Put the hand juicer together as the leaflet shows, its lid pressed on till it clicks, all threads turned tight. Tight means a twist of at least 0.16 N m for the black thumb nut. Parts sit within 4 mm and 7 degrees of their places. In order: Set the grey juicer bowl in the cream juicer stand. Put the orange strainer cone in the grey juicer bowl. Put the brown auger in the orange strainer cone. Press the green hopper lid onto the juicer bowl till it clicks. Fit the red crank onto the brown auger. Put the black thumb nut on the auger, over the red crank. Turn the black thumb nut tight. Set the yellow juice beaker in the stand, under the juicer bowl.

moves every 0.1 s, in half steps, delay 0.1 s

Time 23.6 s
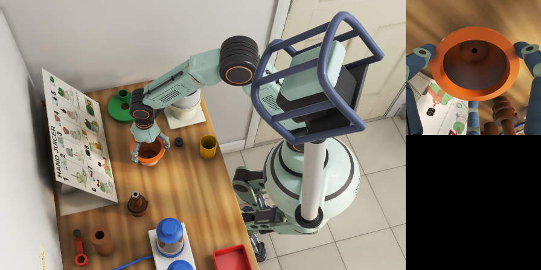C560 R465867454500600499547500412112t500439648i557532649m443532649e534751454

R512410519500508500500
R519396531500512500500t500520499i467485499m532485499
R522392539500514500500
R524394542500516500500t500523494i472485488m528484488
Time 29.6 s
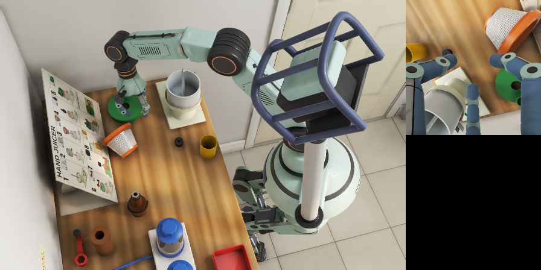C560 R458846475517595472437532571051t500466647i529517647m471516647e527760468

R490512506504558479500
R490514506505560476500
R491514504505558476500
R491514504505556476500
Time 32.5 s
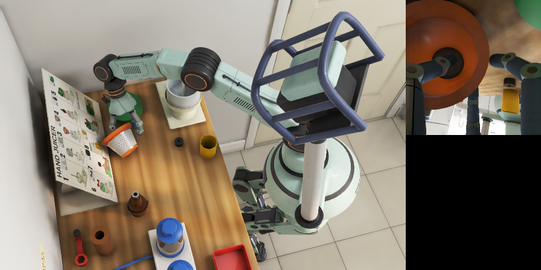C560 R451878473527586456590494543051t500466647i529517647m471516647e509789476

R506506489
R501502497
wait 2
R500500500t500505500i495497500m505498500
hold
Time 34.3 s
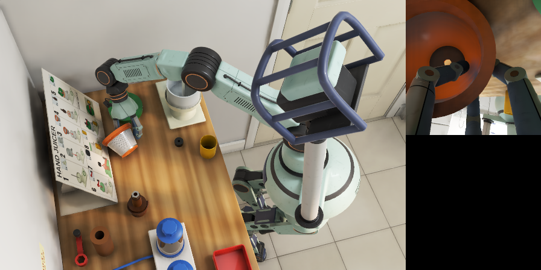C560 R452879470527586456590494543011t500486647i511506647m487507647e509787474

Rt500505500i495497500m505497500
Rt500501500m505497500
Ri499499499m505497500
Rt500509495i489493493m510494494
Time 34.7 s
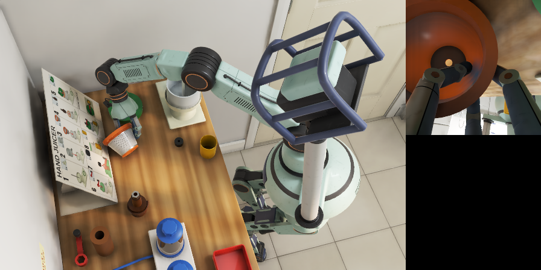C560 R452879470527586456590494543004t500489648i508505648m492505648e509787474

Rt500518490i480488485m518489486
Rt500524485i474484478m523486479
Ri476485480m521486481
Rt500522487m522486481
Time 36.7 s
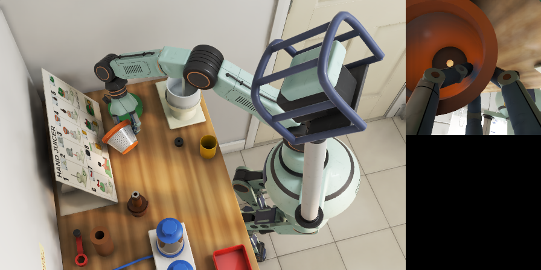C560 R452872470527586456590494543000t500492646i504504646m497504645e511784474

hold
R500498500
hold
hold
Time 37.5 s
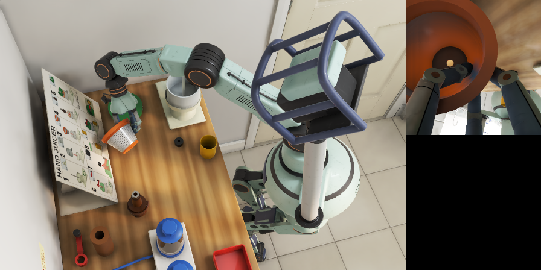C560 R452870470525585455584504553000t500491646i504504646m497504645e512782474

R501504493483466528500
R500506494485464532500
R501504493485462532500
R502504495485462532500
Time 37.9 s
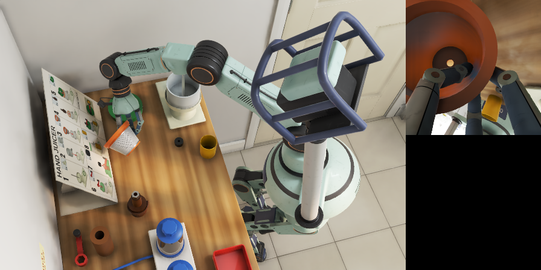C560 R452871468519585450563528572000t500491646i504504646m497504645e514779474

R500504496487464533500
R500504496487462533500
R502504495488462535500
R502504495488464535500
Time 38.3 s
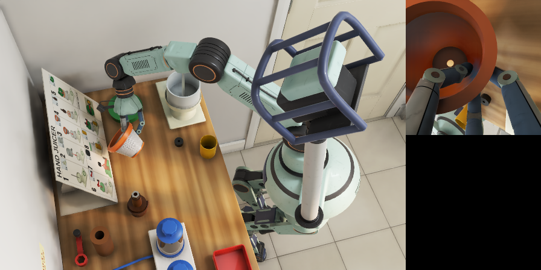C560 R452872467512584447531548582000t500491646i504504646m497504645e515777475

R502504495488464535500
R500506496490464534500
R500504496491462536500
R501504497493464535500i476485479
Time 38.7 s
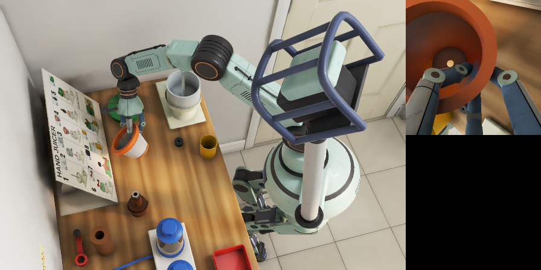C560 R452873465507582443499557582000t500491646i504504646m497504645e517775475

R503504497493464535500
R502504495493464535500
R500506496493464537500
R500506496494464539500
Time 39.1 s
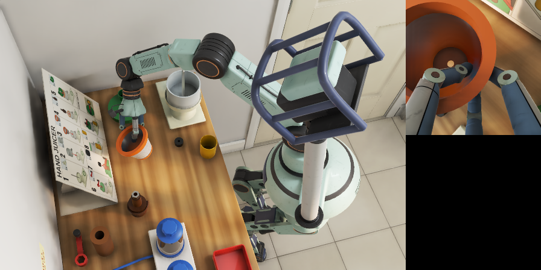C560 R452874464500579439457555572000t500491646i505504646m497504644e518774476

R502506495496466538500
R502506495496466538500
R500508496497466536500
R500510496497468536500
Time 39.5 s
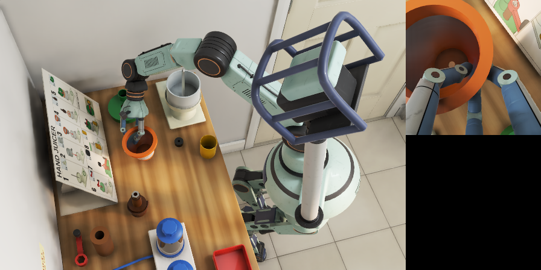C560 R453876463494577437430542557000t500491646i505503646m498504644e519773477

R501512497499476529500
R502512499499484520500
R502508499
hold
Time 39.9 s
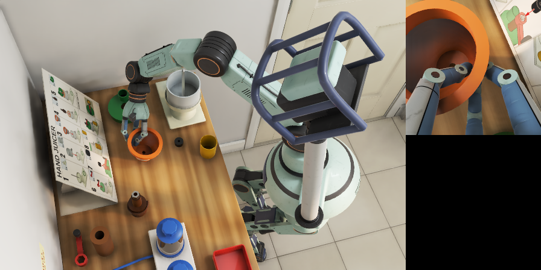C560 R453878463490575434415528544000t500491646i506503646m498505644e518774477

R500500500500500500500
hold
R500500500499500498500
R496504501497500493500
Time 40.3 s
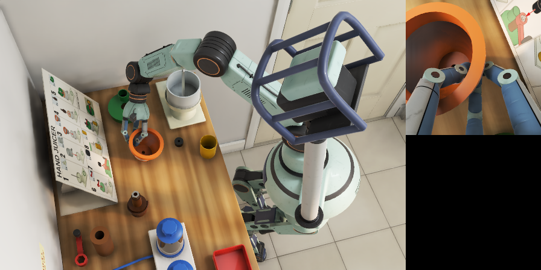C560 R453878463490575434415528544000t500491646i506502646m499505644e518774477

R493506503497500488500
R493506503496500484500
R492508501494500481500
R492508501496500480500
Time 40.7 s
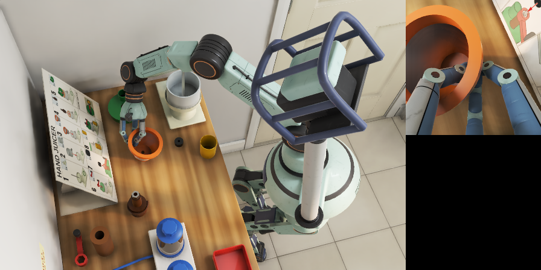C560 R452879463498574432418537543000t500491646i507502646m499505643e516778478

R494508500498500484500i474486479
R496510500
R498510501
R500510500m517485484
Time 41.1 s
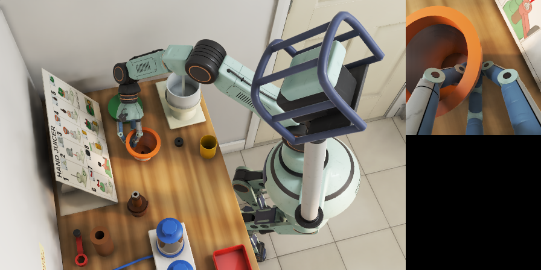C560 R450881463505573431422546543000t500491647i506502646m500505643e513785479

R500510500
R500510500
R500510500
R500500500
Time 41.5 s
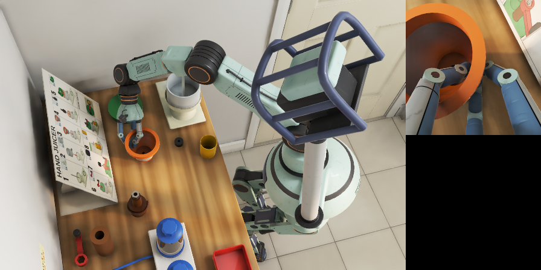C560 R451883463505572431422546543000t500491647i507502646m500504643e512786479

hold
hold
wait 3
Rt500512494i485492490m510492492
Rt500501499i498499499m501499499
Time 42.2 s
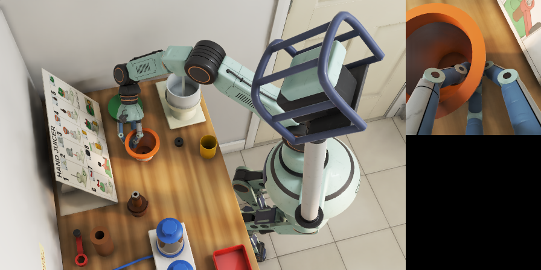C560 R451883463505573431422546543000t500490647i507502647m500505643e512786479

Rt500498500i501501500m498501500
Rt500497500i503502500m496502500
Rt500492499i508505499m491504501
Rt500483498i517511499m480509502
Rt500480500i518512500m478510503
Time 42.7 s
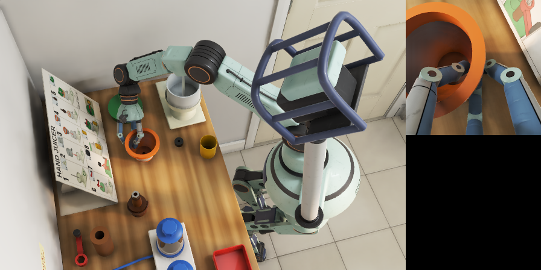C560 R451883463505573431422545543012t500483647i513505646m493508644e512786479

Rm482507502
Rm490504501
Rt500499500
Ri501501500m498501500
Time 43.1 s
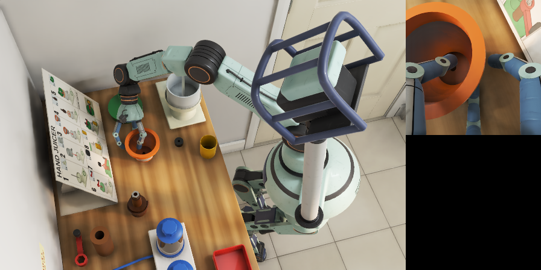C560 R451883463505573431422545543049t500466647i528515647m473516646e512786479

hold
Rm499500500
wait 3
R499494503
R495482509
R493470514
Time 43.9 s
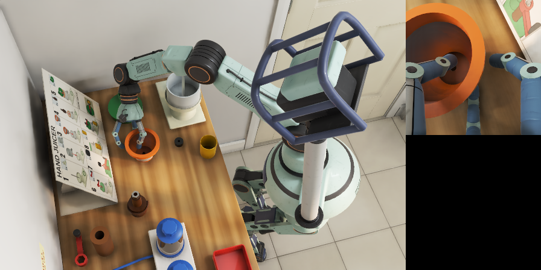C560 R450882464505573431422545543051t500467647i529516647m471517646e512786479

R492462516
R492462516
R493466516
R496476512
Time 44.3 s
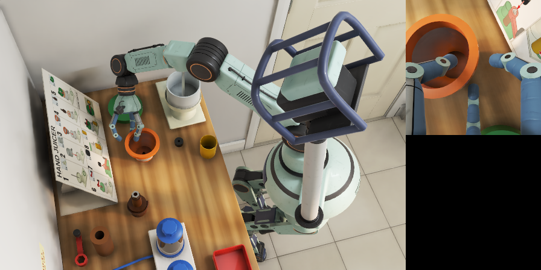C560 R448874467505573431422545543051t500467647i529516647m471517646e513784480

hold
hold
R499500498
hold
R500500500
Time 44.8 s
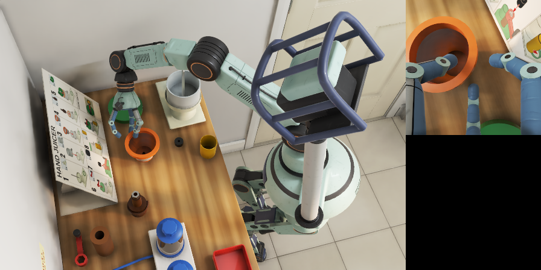C560 R448872468505573431422545543051t500467647i529516647m471517646e514783481

R500498500t500495500i504503500m496502500
R500490500503496503500t500483500i514509500m486508500
R500480500507492506500t500472500i524514500m476514500
R501470497515488511500t500466500i530517500m470518500
R503466497521482515500t500468500i526515500m473515500
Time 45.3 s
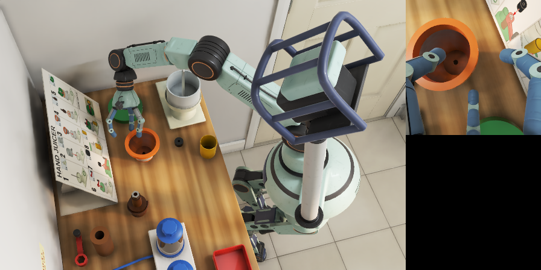C560 R448868468505577436418539541105t500438647i552530648m448530648e516779478

R504460494526476517500t500482500i519511499m481510499
R505458491530472520500t500493500m490506499
R511460489532468520500t500496499
R516462485535466518500m499501500
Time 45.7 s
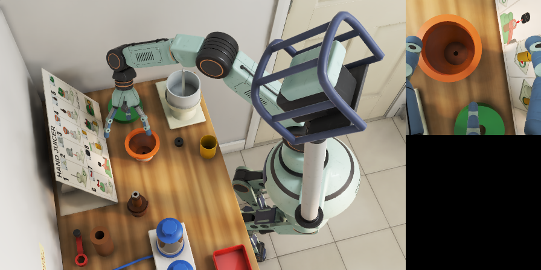C560 R449861467504587452407521531142t500420647i570541647m429541647e520770473

R522468480536464515500t500499499
R527478476536464514500
R531492475535464512500t500501500
R534502471533464508500
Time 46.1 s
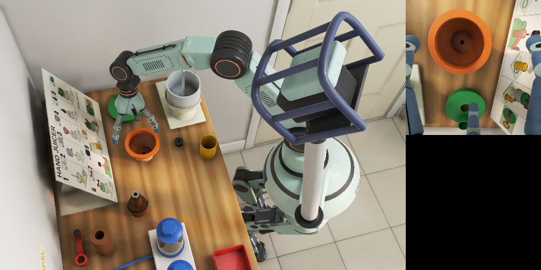C560 R455855463502598481400503505142t500418646i571541647m429541647e530755461

R532512472530468505500
R527518476525476503500
R516522487515486500500
R507524495506492500500
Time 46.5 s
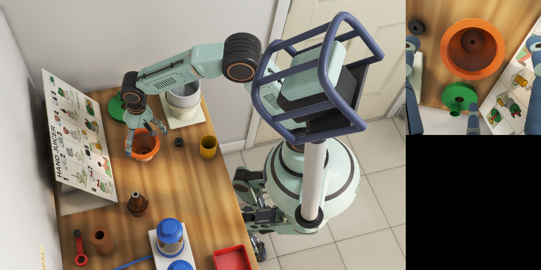C560 R461859459500600499401500486142t500418646i571541647m429541647e534751455

R502518499
hold
hold
R499520498t500504500i496498500m504497500
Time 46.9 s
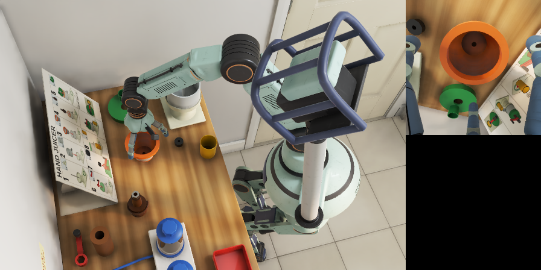C560 R461861459501600500401501485142t500418646i571541647m429541647e534751455

R497542499t500506500
R498550501500502500500i497498500m504498500
R500544500t500503501i496498501m504498501
R502526499t500510503i487492504m513492504
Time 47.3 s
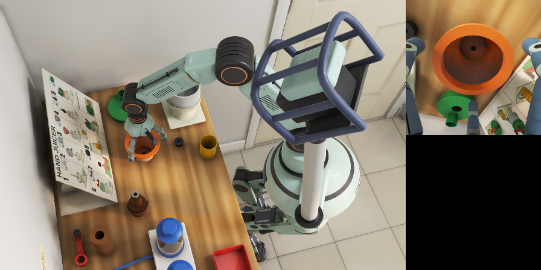C560 R461870458501600500401501486136t500424647i566538647m434538647e529755455

R500508500t500502501i496498501m504498501
Rt500506501i491495502m510494502
Rt500495498i507504497m493504497
Rt500500498i503502497m497502497
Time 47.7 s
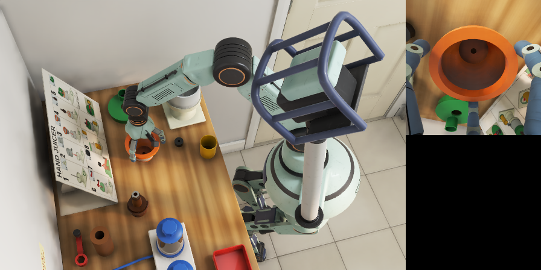C560 R461871458501600500401501486121t500430648i559534649m442533649e529755455

Rt500502498i503502497m498502497
Rt500506500i499499499m502499499
Rt500506500i497498500m504498500
Ri496498500m504497500
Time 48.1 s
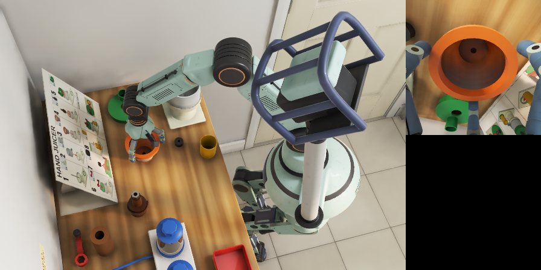C560 R461871458501600500401501486121t500433647i560535647m441534647e529755455

Ri496498500m504497500
Ri496498500m500499500
Rt500502501i494496501m507496501
Rt500513501i481489501m521489501
Rt500524500i469482499m533482498
R500498500t500526499i466481497m535481496
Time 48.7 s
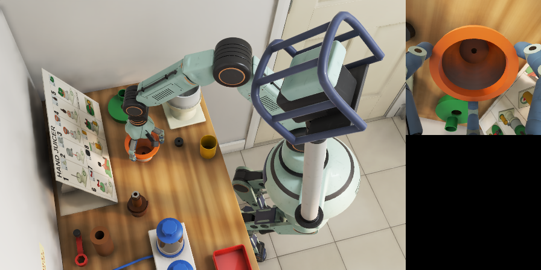C560 R461871458501600500401501486113t500436647i557532647m445531647e529755455

R500480500501498502500i466481497
R501458502501496502500
R507432508500490500500
R512410519500482500500m533481496
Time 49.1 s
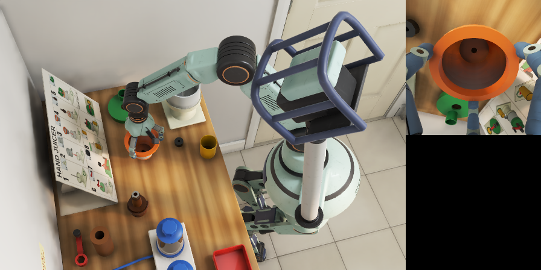C560 R461865459500600500401500483112t500436647i557532647m445531647e531753455

R520398529500474500500
R527394534499468498500
R529392540499462498500
R530396542500460500500
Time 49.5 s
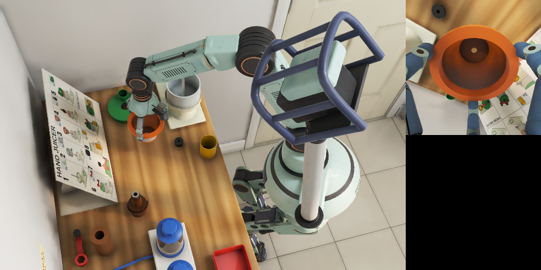C560 R467840467500600500409500460112t500436647i557532647m445531647e546743456

R533396545500458500500
R537398548502456499500
R539400553502456499500
R540404555499456498500
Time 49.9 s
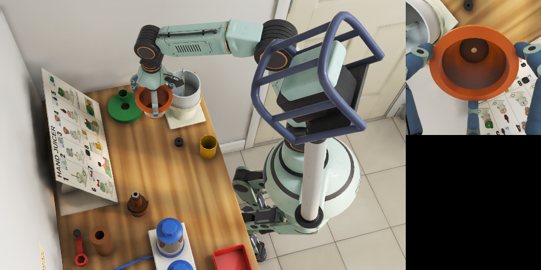C560 R474817477499600500427500432112t500436647i556532647m445531647e558738457

R544412560499456498500
R549420567502460499500
R557430576502462499500
R559446582500464500500
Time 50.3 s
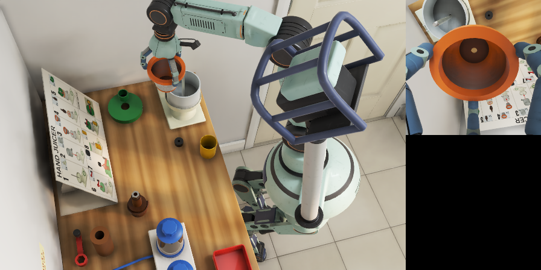C560 R485799492500600500451500413112t500436647i556532647m445531647e565735457

R555482577500470500500
R549512569502476499500
R532534541501484497500
R513542516501492497500
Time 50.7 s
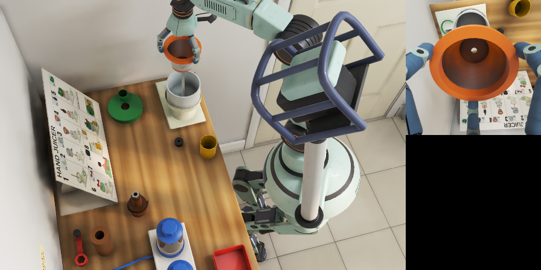C560 R495798505499600500467499406112t500436647i556532647m445531647e568735457

R501528504502496499500
R500508500i466480497m533480496
hold
hold
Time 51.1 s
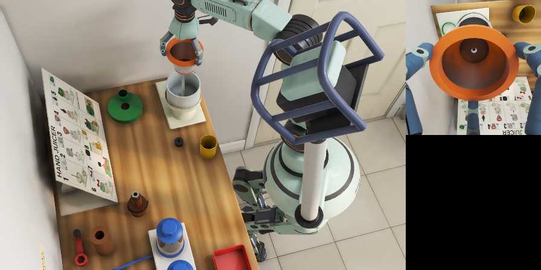C560 R496803506500600500470500405112t500436647i556532647m445531647e568735457

R495506498
R490514497502502499500
R493518499
R498518501
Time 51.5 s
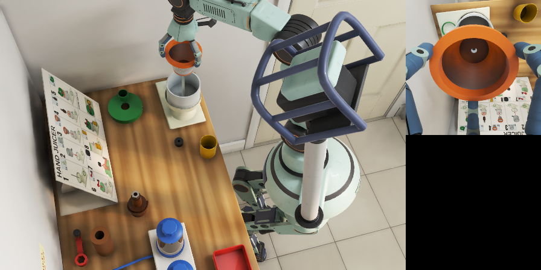C560 R495806506500600501469501405112t500436647i556532647m445531647e567735458

R500520500
R502522499
R500528500
R500538500
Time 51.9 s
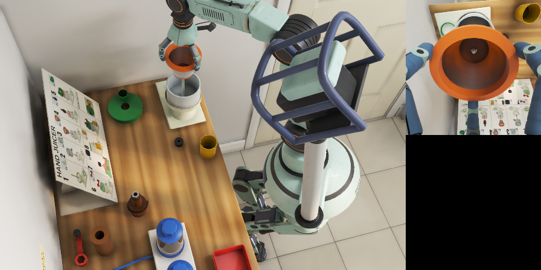C560 R495811506500600501469501405112t500436647i556532647m445531647e566735458

R500552500
R500566500i467479497
R500570500
R500570500
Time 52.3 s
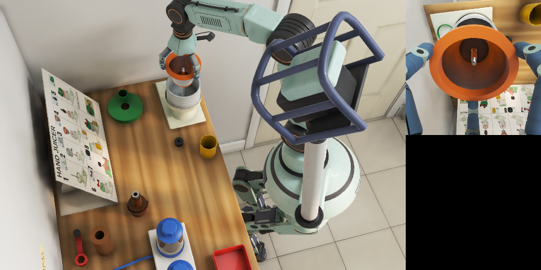C560 R495825506500600501469501405112t500436647i557532647m445531647e564736460

R500570500
R499568498
R500558500
R500546500
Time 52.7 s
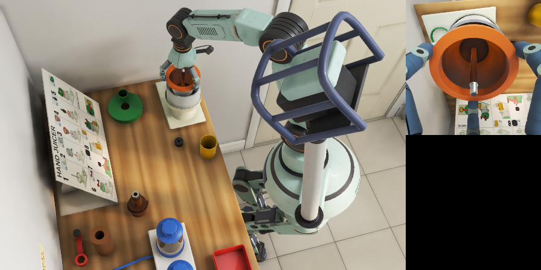C560 R494839506500600501469501405112t500436647i557532647m445531647e559738462

R502532499
R500522500
hold
R500508500
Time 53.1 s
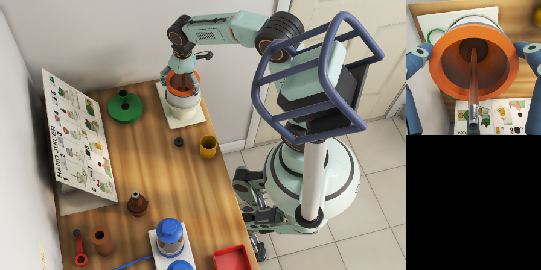C560 R494844506500600502469501405112t500436647i557531647m446531647e558739463

R500508500499500498500
Rm531480497
hold
R503502501
R503496501499502498500
